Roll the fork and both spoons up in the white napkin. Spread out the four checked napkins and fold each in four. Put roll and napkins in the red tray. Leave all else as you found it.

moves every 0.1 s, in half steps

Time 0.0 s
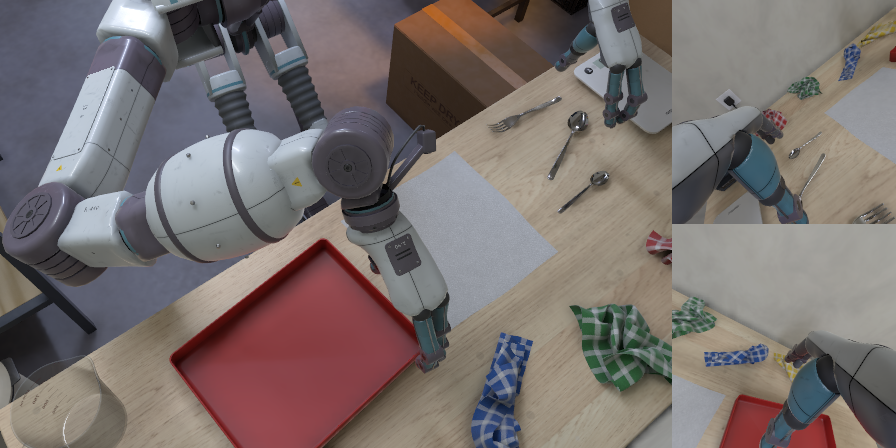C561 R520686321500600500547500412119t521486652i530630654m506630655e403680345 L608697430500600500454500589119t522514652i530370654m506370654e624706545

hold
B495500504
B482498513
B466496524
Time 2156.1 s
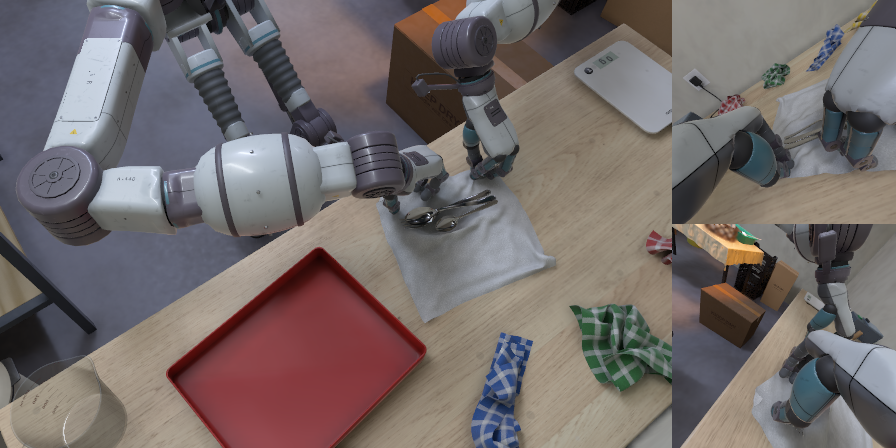C561 R530732395500600500579500561043t521526654i530590655m505590655e401682362 L565733411500600500435500576000t519449653i531442653m507436655e614680528

R500504500 L500504500
R500506500 L500506500
R500506500
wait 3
Rt501499500
R498506502t501499499i500501499 L498506502
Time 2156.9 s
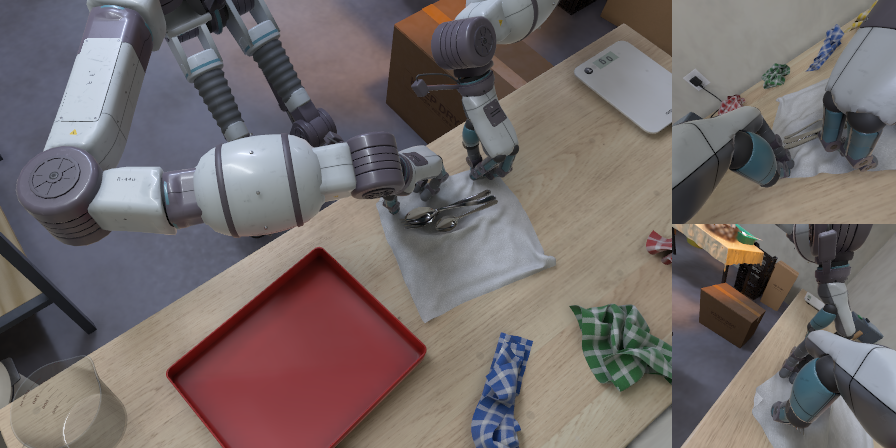C561 R530733395500600500579500561044t521526653i530590655m505590655e401683362 L565733411500600500435500576000t519449653i531442653m507436655e614681528

R493506505 L495506506
R491504511 L491504511
R491504513 L489504515
R491504513i500502500 L491506515
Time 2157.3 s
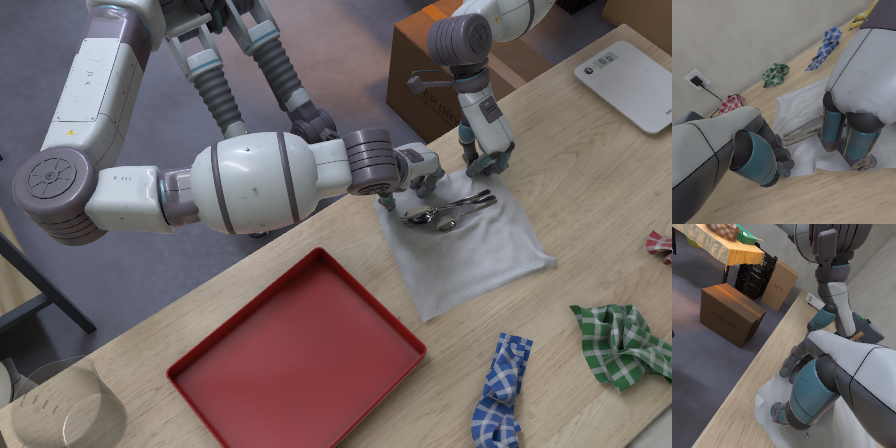C561 R529733397500600500579500561044t521525653i530591654m505589654e400683362 L563733413500600499435501576000t519449653i531442653m507436655e614681528

R491506513t500503500i500499500m500499500 L491506513
R491506513t500507499i500496500m500497499 L491504513
R491504513t501509499i500494500 L491506513
R491506513i500496500m500497500 L491506513
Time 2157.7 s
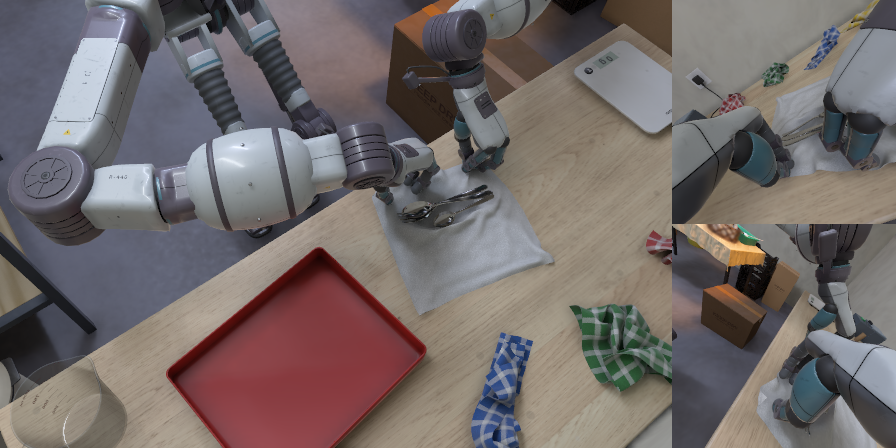C561 R527733399500600500579500561036t521531652i530587654m505587654e398683362 L562733415500600499435501576000t519449653i531442653m507436655e614681529

R491506513t501502500i500499500 L491504513
R491504513t500499501 L491504515
R491504513t500498501 L491506515
R491506513i500501501m500499500 L491504513
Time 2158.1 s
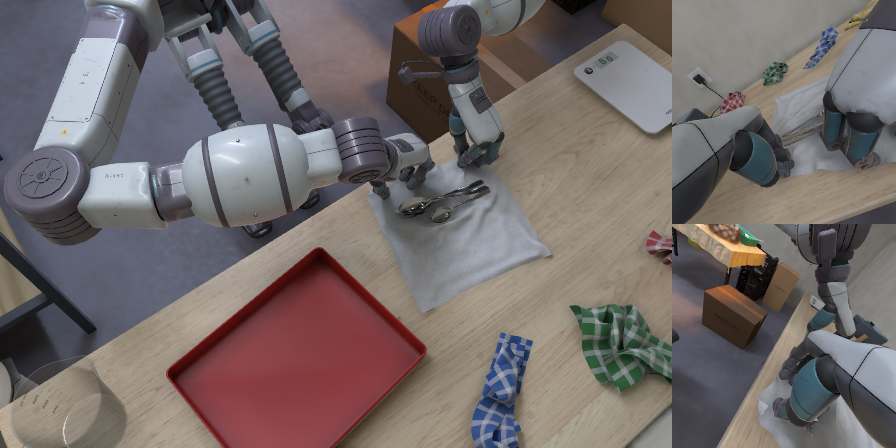C561 R525733402500600500579500561033t521533652i530586654m505585654e396683363 L559733418500600499435501576000t519449653i531442653m507436655e614681531

R491506513t500498501 L491504513
R489506513 L491506513
R489506515 L491504513
R491506515m500499500 L489504513
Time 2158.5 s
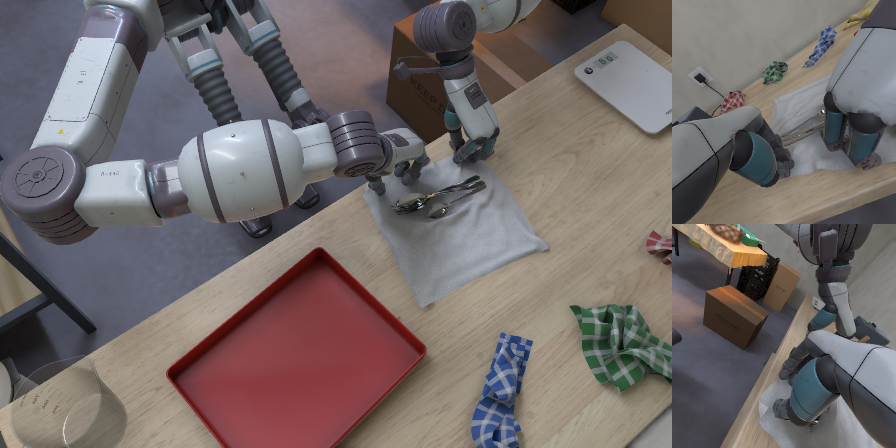C561 R523733405500600500579500561033t520531653i529586654m505584654e395683363 L557733421500600499435501576000t519449653i531442653m507436655e614682532

R491506513 L489506513
R491506513 L491504515
R489506515 L491504515
R491506513 L493504511
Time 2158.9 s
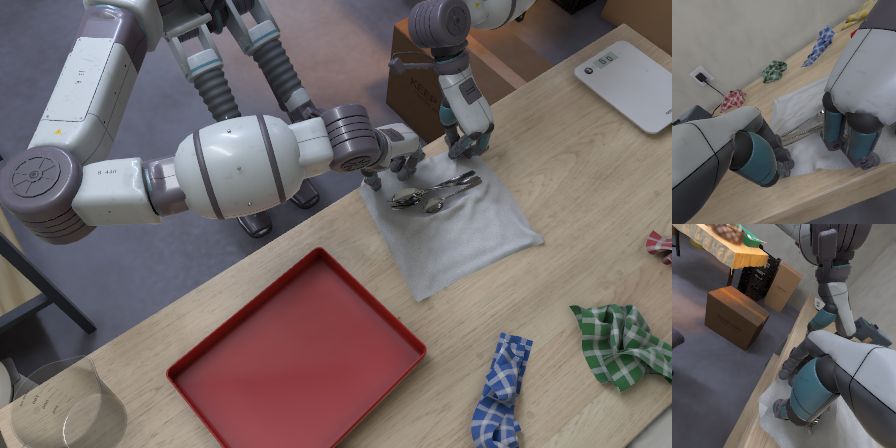C561 R521733407500600500579500562033t520531653i529586654m505583654e394683363 L556733423500600499435501576000t519449653i531442653m507436655e614682533

L495506506
hold
hold
hold
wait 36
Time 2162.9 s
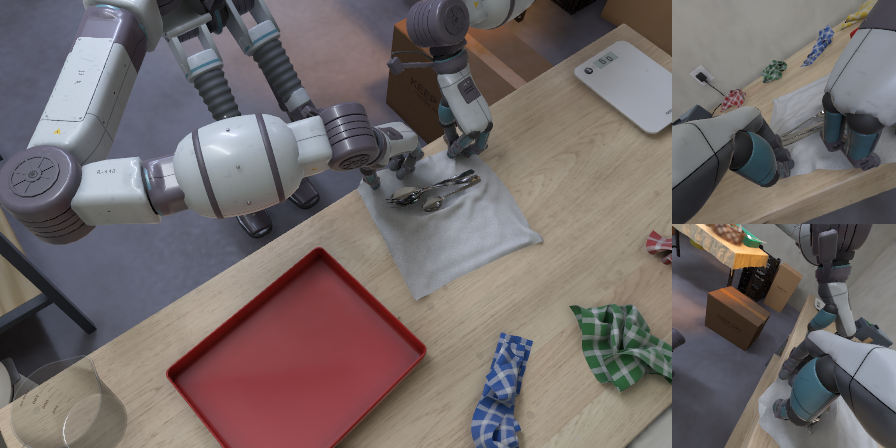C561 R521733408500600500579500561033t520531653i529586654m505583654e393683363 L555733424500600499435501576000t519449653i531442653m507436655e614682532

hold
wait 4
R500496498
R503488494
R507486491502500500500
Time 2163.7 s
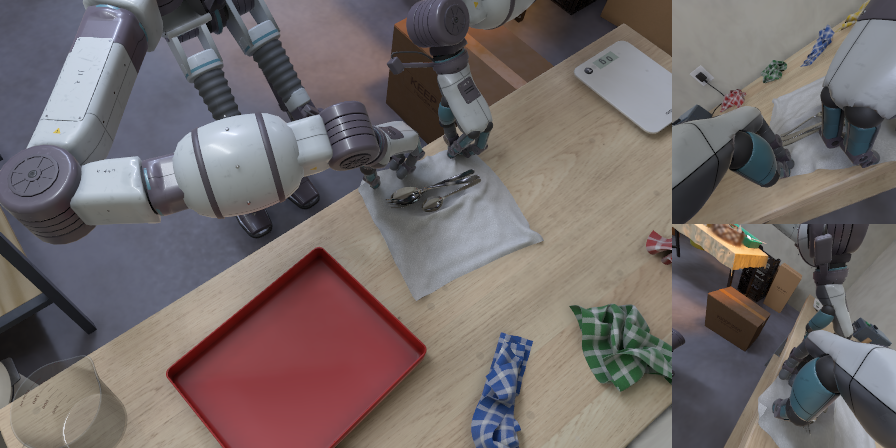C561 R521731407500600500579500561034t521531653i530586654m505583654e393683363 L555733424500600499435501576000t519449653i531442653m507436655e614682532

R509490487t501497500i500502500m500505500
R512496483t500495500i500504500m500507500
R512502481
R507510487
